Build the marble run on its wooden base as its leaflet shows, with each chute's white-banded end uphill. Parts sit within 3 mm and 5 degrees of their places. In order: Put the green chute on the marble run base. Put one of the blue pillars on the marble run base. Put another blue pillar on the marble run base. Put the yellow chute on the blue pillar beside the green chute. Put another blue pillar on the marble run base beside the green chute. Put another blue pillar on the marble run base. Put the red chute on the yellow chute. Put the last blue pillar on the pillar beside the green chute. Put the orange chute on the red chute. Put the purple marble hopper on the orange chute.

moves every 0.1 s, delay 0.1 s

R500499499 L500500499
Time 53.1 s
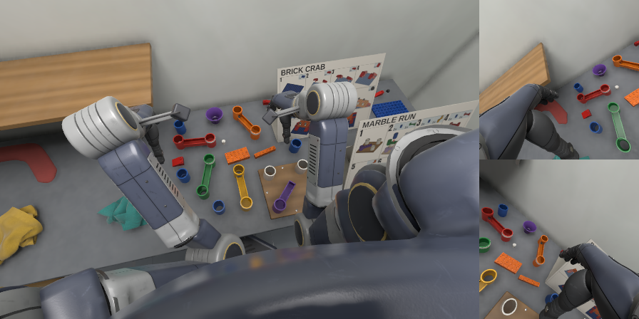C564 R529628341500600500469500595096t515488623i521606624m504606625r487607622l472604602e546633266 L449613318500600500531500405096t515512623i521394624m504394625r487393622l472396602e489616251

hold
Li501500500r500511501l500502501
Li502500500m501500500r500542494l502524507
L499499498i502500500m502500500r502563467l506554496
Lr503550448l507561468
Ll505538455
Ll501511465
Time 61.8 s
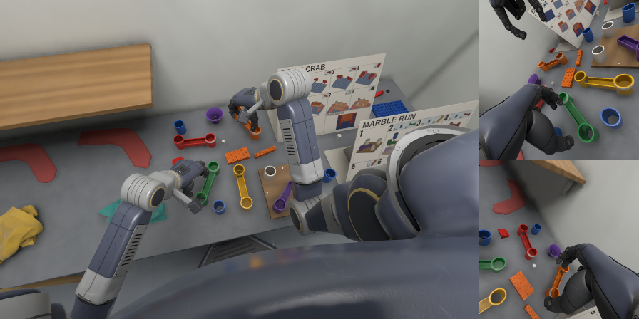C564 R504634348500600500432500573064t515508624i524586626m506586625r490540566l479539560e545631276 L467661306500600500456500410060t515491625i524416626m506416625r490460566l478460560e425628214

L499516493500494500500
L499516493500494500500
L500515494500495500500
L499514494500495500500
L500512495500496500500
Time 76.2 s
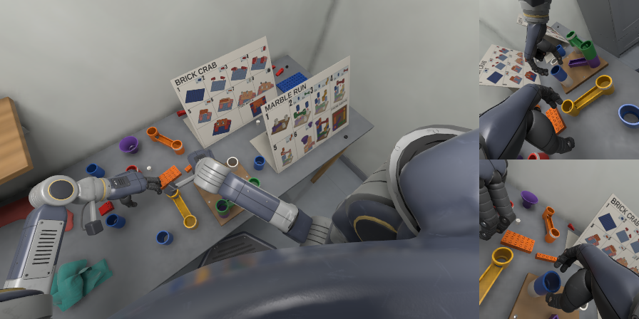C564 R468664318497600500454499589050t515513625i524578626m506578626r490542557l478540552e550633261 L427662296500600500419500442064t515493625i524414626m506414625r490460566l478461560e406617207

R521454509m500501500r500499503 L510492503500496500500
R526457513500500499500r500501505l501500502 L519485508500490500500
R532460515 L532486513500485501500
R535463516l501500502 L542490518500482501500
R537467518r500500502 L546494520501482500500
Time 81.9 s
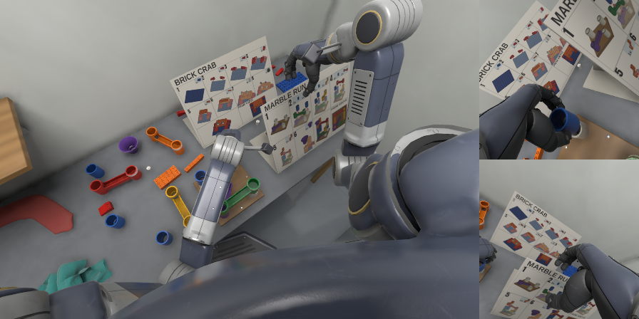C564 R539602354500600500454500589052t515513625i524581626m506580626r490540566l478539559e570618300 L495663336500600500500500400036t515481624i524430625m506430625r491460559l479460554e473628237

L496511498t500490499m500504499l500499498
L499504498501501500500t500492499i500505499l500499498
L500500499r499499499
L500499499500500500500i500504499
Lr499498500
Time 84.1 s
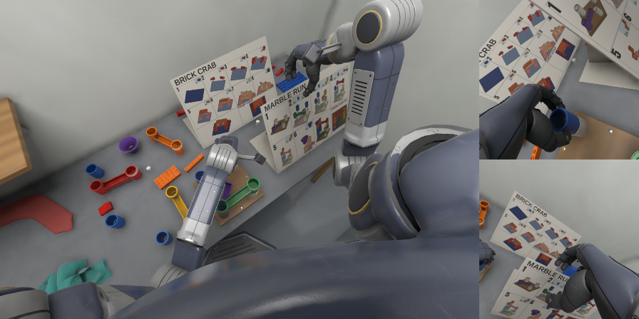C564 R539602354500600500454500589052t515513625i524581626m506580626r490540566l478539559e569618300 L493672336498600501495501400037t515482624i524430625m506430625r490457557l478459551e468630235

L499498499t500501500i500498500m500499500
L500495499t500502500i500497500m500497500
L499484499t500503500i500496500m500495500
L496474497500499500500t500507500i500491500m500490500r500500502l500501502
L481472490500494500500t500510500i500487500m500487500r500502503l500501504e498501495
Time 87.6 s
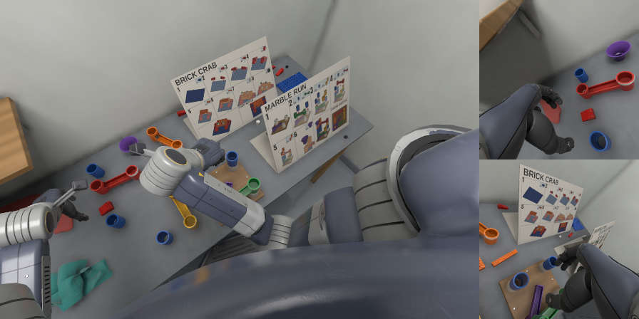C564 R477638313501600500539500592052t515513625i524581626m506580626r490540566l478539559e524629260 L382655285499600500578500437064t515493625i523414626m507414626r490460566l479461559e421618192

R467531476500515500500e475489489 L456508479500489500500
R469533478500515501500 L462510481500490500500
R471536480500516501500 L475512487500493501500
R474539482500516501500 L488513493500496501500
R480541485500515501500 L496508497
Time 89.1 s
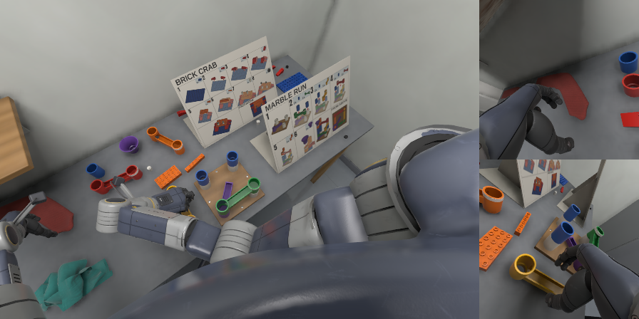C564 R449677294501600500581500559052t515513625i524581626m506580626r490540566l478539559e501616255 L357662273500600500590500456064t515493625i523414626m507414626r490460566l479461559e420618193

hold
hold
R502500500t500501500i500499500m500499500
R502507500t500505500i500495500m500495500
R503515501i500494500m500495500
R502520500t500505500i500494500m500494500
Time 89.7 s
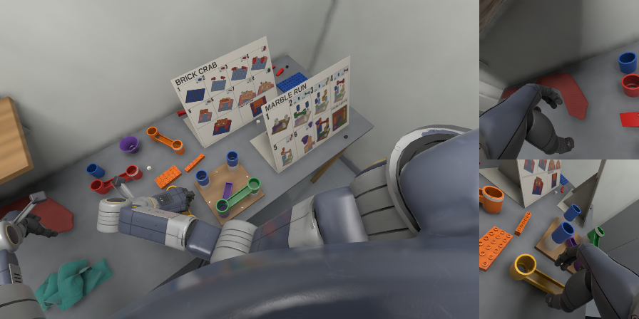C564 R449679294501600500581500559050t515515625i524579626m506579626r490540566l478539559e501616255 L357662273500600500590500456064t515493625i523414626m507414626r490460566l479461559e420618193

R502521500t500504500i500494500m500494500
R501517499t500504500i500494500m500494500
R501512499t500504500i500493500m500494500
R501506500t500505500i500493500m500494500
Rt500505500i500493500m500494500
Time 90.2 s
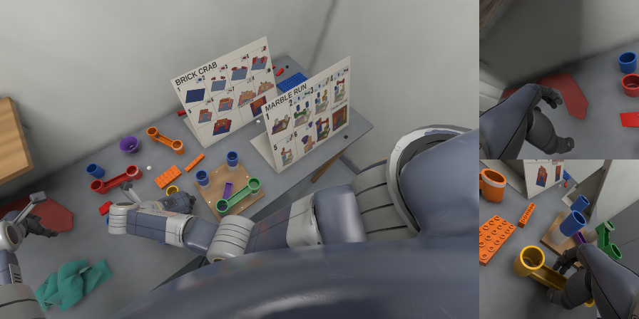C564 R450688294501600500581500559033t515521625i524569626m506569626r490540566l478539559e499615257 L357662273500600500590500456064t515493625i523414626m507414626r490460566l479461559e420618193

Rt500505500i500493500m500494500
Rt500501500i500498500m500494500
Rt500506499i499497499m500498499
R501498499t501511497i499496498m500498498r500500498l501500498
R501491499500497500500t501515496i499494498m500496497r500500497
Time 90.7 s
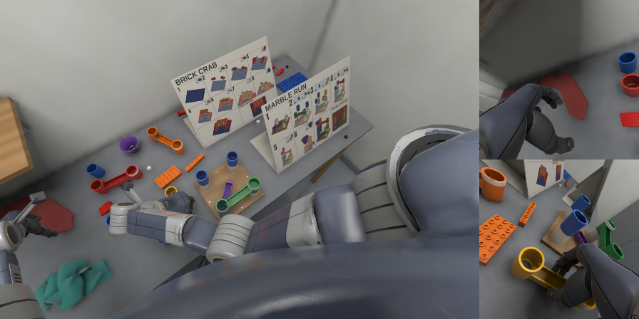C564 R450689294501600500581500559025t515523625i524563626m506563626r490540566l478539559e499615258 L357662273500600500590500456064t515493625i523414626m507414626r490460566l479461559e420618193

R502484499501495501500r500500497l501501497
R502487499i499493498r500500497
R501495499500499500500t501512498m500494498r500500497l500500498
R501499500r500500497l500500498
hold
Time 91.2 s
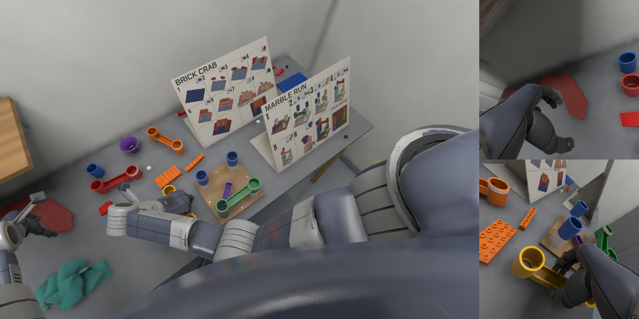C564 R450684294500600500578500563024t515525624i524564626m506564625r490540562l479540556e502617256 L357662273500600500590500456064t515493625i523414626m507414626r490460566l479461559e420618193

R501498500500498500500t501512497r500500497l500501498
R502491500500492500500
R502483500500485500500r500501498l500501498
R503479500500482500500
R504479500500481500500
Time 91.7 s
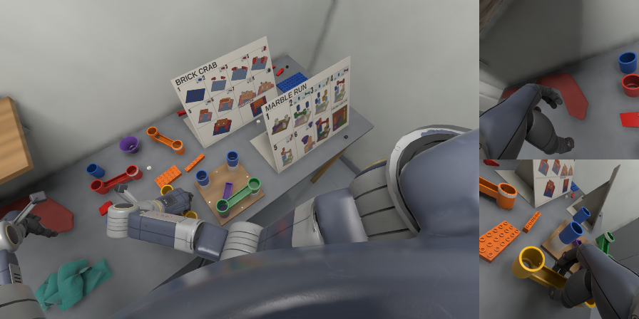C564 R450681294500600500570500571024t515525625i524563626m506564625r490540558l479541553e506620255 L357662273500600500590500456064t515493625i523414626m507414626r490460566l479461559e420618193

R504479501500481500500r499501499l500501499
R505479502500481500500e520510497
R506480502500481500500
R507481502501481500500t502512497r500501499
R508481503501481500500
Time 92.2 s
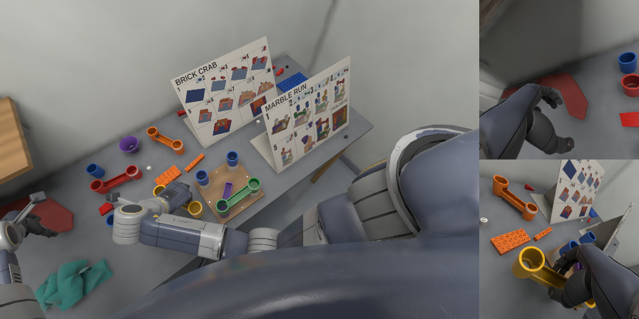C564 R452669295500600500540500592024t515525624i524563626m506564625r490542557l478542551e518626254 L357662273500600500590500456064t515493625i523414626m507414626r490460566l479461559e420618193

R509481504500481500500 L503499499
R510481505500481500500 L514500496500498500500
R510482505500482500500 L528501493500497500500
R512483504500482500500 L541501491500496500500e530504489
R513483505500481500500 L550501491500495500500e529499484
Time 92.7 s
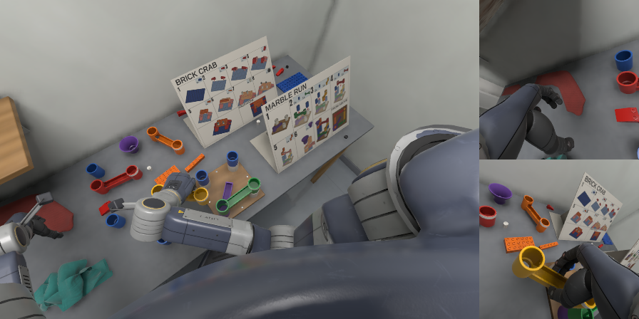C564 R456659298501600500505500600024t516525624i524563626m506564625r490542556l478542551e529631256 L363663271500600500591500458064t515493625i523414626m507414626r490460566l479461559e426620192

R513483506500481500500 L553502494500495500500e524496484
R513484506500481500500 L553503498500495500500e517495487
R514486507500481500500 L552505506500494499500e510499497
R515487507500481500500 L547506516500494499500e504508510
R516487508500481501500 L532506531499495500500e504521532
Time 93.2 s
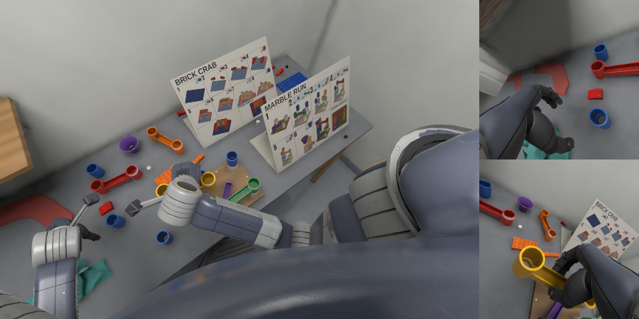C564 R463651301501600500469500595024t516525624i524563626m506564625r490542556l478542551e540633259 L390664270500600500595501468064t515493625i523414626m507414626r490460566l479461559e437618185

R516488508500481501500 L514507544499495500500
R516489508500481500500 L496507549500495499500
R517490509500481500500 L482506547500495499500
R517490508500481500500 L475505544500495500500
R517491508500481500500 L471505541500495501500
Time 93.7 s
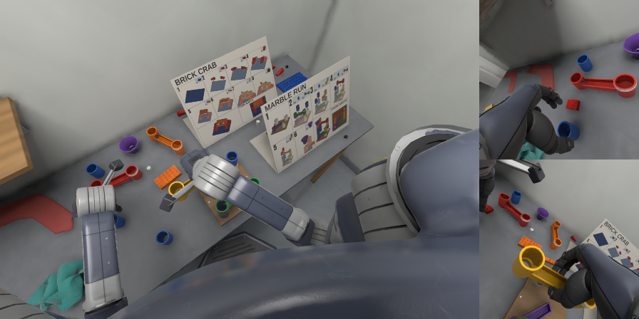C564 R471644306500600500437500578024t516525624i524563626m506564625r490542556l478542551e550633259 L394668293501600500597499477064t515493625i523414626m507414626r490460566l479461559e445631213

R518492508500481500500 L467505539500495501500
R518493508500481500500 L465505538500495501500
R518494509500481500500 L463505537501495501500
R518495509501481500500 L462505536501494501500
R518496508501481500500 L463505533500495501500
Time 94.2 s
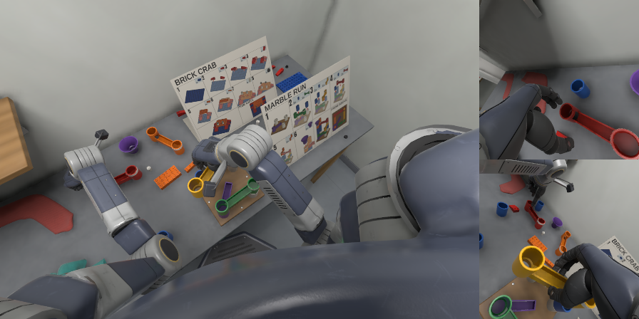C564 R480640311499600500414500550024t516525624i524563626m506564625r490542556l478542551e551633258 L376671315501600499599499487064t515493625i523414626m507414626r490460566l479461559e454629252

R519497508500481499500 L465506530500496501500
R519499508500481499500 L474507521501496501500
R518500509500481500500 L484508511
R519502509500481500500 L493506503
R519504508500481500500 L498502499
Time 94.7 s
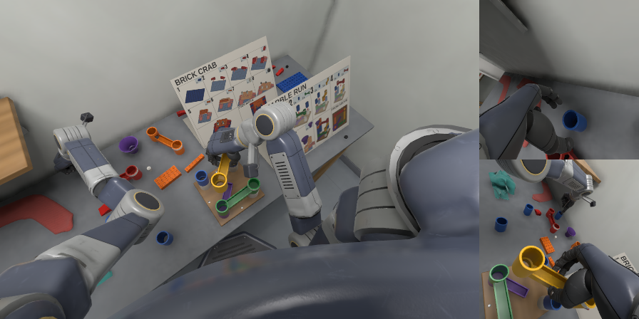C564 R490639316500600500401500517024t516525624i524563626m506564625r490542556l478542551e543633259 L361674329501600499600499494064t515493625i523414626m507414626r490460566l479461559e444619272

R518507507500481500500
R516509507500481499500e479496513
R512510506500484499500e484496512
R509509505500486500500e499499512
R508510504501487500500e513502514
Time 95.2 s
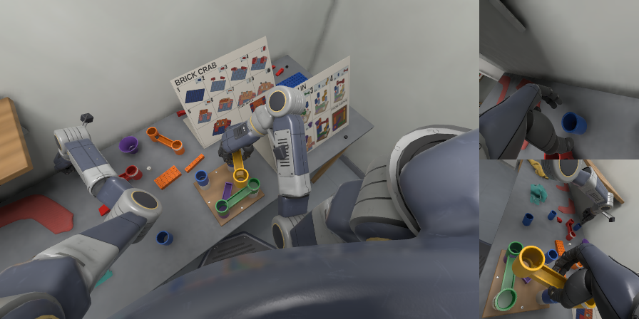C564 R499644320500600500402500482024t516525624i524563626m506564625r490542556l478542551e533632265 L360675329500600500600500494064t515493625i523414626m507414626r490460566l479461559e443619272

R508513503501486500500e519502514
R507516502500484500500e519501514
R506518501500483500500e516499513
R504518501500483500500e513499512
R502516500500486500500e507499509
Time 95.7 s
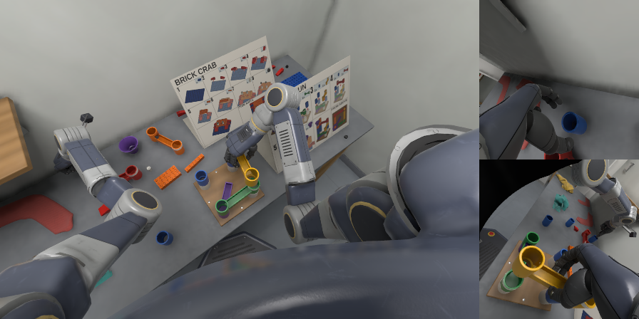C564 R502651322500600500411500455024t516525624i524563626m506564625r490542556l478542551e542632272 L360675329500600500600500494064t515493625i523414626m507414626r490460566l479461559e443619272

R501512499500491500500e502499505
R500507499500496500500
R501502499
hold
hold
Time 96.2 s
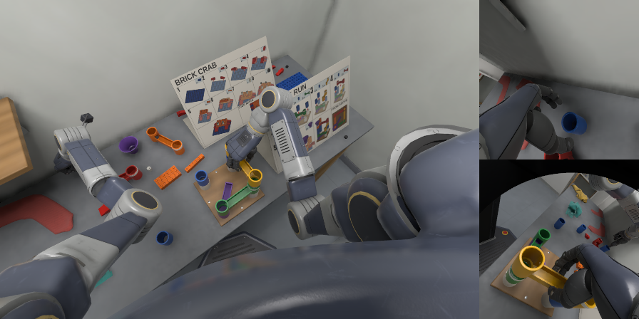C564 R503657322500600500419500442024t516525624i524563626m506564625r490542556l478542551e544632274 L360675329500600500600500495064t515493625i523414626m507414626r490460566l479461559e443619272

R500499499
hold
R500500499
R500503499500499501500t500512497r500501500
R500505499
R500506499
R500506499
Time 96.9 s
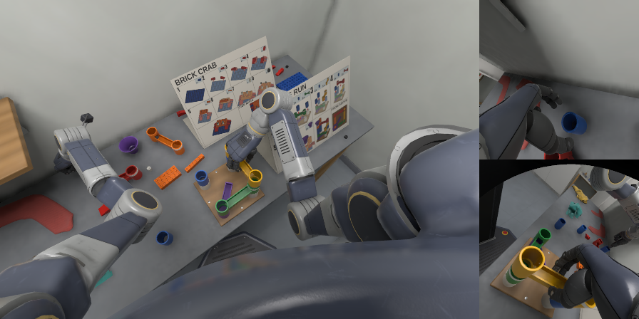C564 R503659322499600499419499441024t515525624i524563626m506564625r490543556l478542551e544632274 L360675329500600500600500494064t515493625i523414626m507414626r490460566l479461559e443619272

R501507499
R501506499
R501505499
R501504499
R500502499501501500500
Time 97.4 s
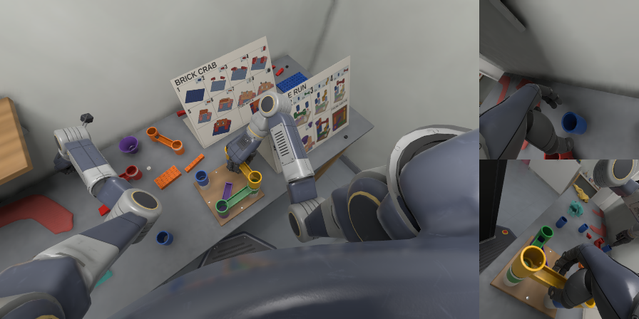C564 R503662322499600499419499441024t515525624i524563626m506564626r490543556l478542551e544632272 L360675329500600500600500494064t515493625i523414626m507414626r490460566l479461559e443619272

hold
hold
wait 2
R501499499
R502499499
hold
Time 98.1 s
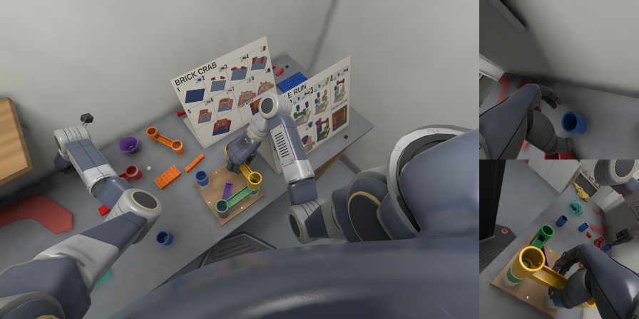C564 R503663322499600500419499442024t515525624i524563626m506564626r490543556l478542551e544632272 L360675329500600500600500494064t515493625i523414626m507414626r490460566l479461559e443619272

hold
Rt501510498i499495499m499495498 L500507500t500499500i500502500m500503500
Rt501504499i500498499m500498499 L499515501t500496500i500504500m500505500
R500498500t500499500i500501500m500501500 L500518500i500504500m500505500
R500495500t500498500i500502500m500502500 L500518499t500496500i500505500m500505500
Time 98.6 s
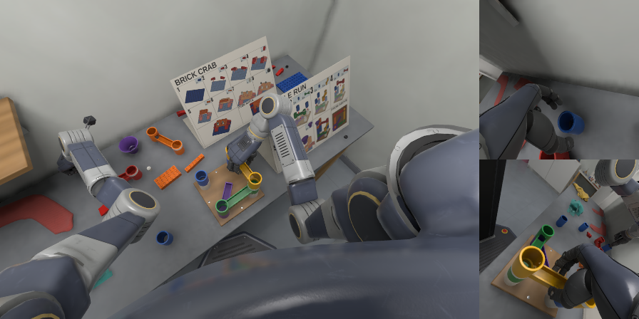C564 R503663322499600500419499442025t515524624i524564626m506564625r490543556l478542551e544632272 L360680330500600500600500495059t515491625i523416626m506417626r490460566l479461559e442619272

R501485499t500497500i500503500m500503500 L501516499t500496500i500505500m500506500
R501475499500502500500t500496500i500504500m500504500 L501511499t500496500i500505500m500506500
R504472500500508500500t500491500i500512500m500511500r500498503l501498502e505499506 L500505499t500496500i500505500m500506500
R509474502500514500500t500484500i500519500m500518500r500497504l500499503e509500502 Lt500496500i500505500m500506500
R515478503499518500500t500488500m500516500r500498507l500498506e509500499 L501499499t500496500i500505500m500506500
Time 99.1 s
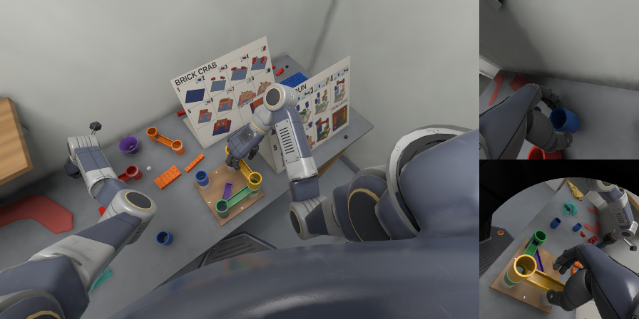C564 R504652323499600501414500449042t515517624i524574626m506573626r490542558l479541552e545632274 L360686329500600500600500494045t515485625i523424626m506426626r490460566l479461559e440619271

R518481504499518500500e508501498 Lt500496500i500505500m500506500
R521484506500518500500r500500504l500500503e507501497 Lt500495500i500505500m500503500
R523486507500518500500r500500502l501500502e506500497 L501497499t500500499i500506500m500500499
R523488507500518500500r500500502e505500497 L502486499500502500500i500506500m500500499
R524490507500518500500i499500500 L506474499500506500500t500494499i500501499m500504498
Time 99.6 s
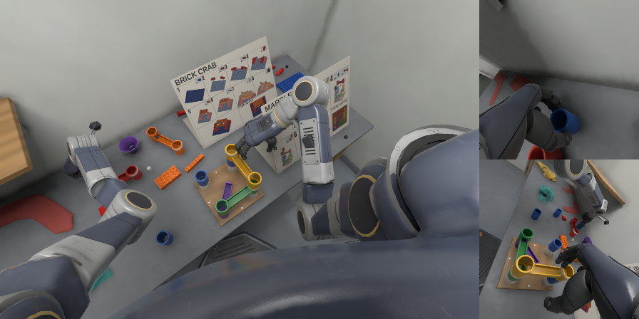C564 R515643326499600500402499481064t515507624i524586626m506586626r490540565l479540558e549632272 L360685329500600500600500494039t515484624i524431626m506430626r490460566l479461559e440619271

R525491507500518499500l500500501 L518466498500512500500t501488499i500502499m500506499r500499498l500500498
R525492507500518499500 L531464496500517500500r500500497e526512481
R525494507500518500500 L539468495500519500500t501489499i499504499r500500497l501500497
R523498506500516500500 L543473495500519500500t501489499i499505499m499507498r500500497
R516503504500511499500 L546477496500519500500t501488498m499508497r500500497l501499498
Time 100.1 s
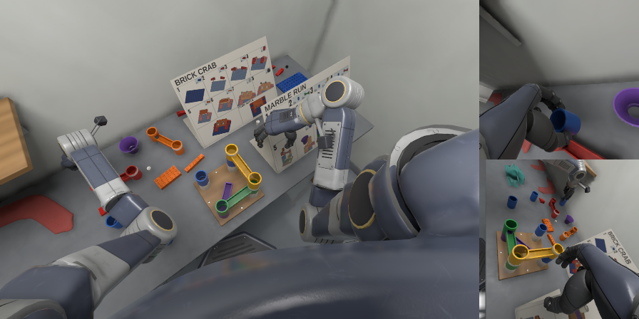C564 R528639331499600500401499516064t515507624i523586626m506586626r490540566l479539559e550632270 L374668328499600500595500468036t515482624i524431625m507430626r490460563l479461557e451624263

R508507502500507499500 L547480496500519499500t501487498i499506499r500500497l500500498
R503505501 L547481496499519499500r500500497l500500498
R501501499500501500500 L547482495499519499500t500487498m500507498l500500498
L548483495500519499500r500499497l500499498
L549484495500519499500
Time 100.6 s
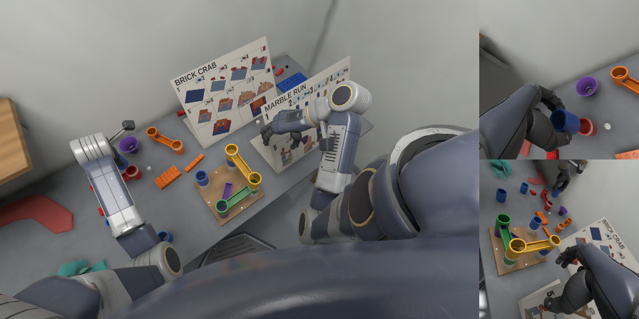C564 R532641332500600500403500525064t515507624i523586626m506586626r490540566l479539559e549633268 L400657326499600500577500436036t515482625i523431626m506431625r490460559l479460554e455631245

L549485496500519500500
L549485496500519500500r500499498l500499498
L549486495499519499500
L548486495499518499500
L547486495500518499500r499498499
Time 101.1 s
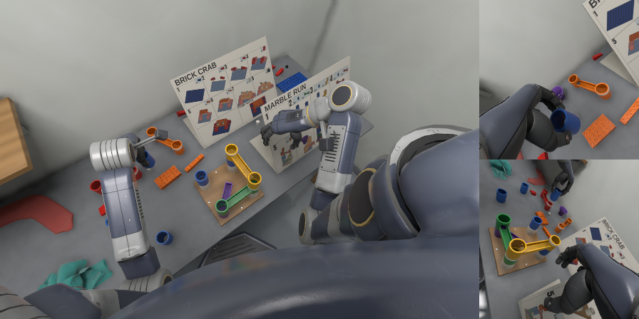C564 R531641332500600500403500525064t515507624i523586626m506586626r490540566l479539559e549633268 L427649324499600500549500413036t515482625i523431626m506431625r490458556l478459551e453633234

R500500499 L544488496500517499500
L532493496500512500500
L520497497500507500500
L509499499500504499500
hold
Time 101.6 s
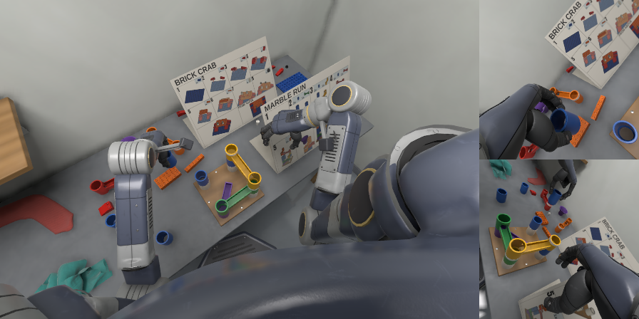C564 R531641332500600500403500525064t515507624i523586626m506586626r490540566l479539559e549633268 L445644323499600500528500404036t515482625i523431626m506431625r490457556l478458551e451633231

L499500499
hold
B500501499
B496507491
B491519475
